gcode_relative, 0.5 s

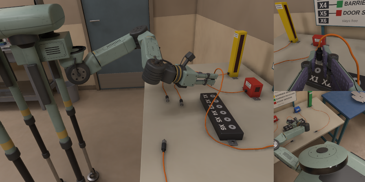R 748 -307 131, 95 5 -30, 3 -100 -7, 14. Base. Camera 345 -847 437, 17 86 -48, 97 -24 -9

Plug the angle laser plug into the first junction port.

G91 G1 X19.4 Y11.5 Z-33.1 A-3.4 B-2.3 C3.6 S0.5
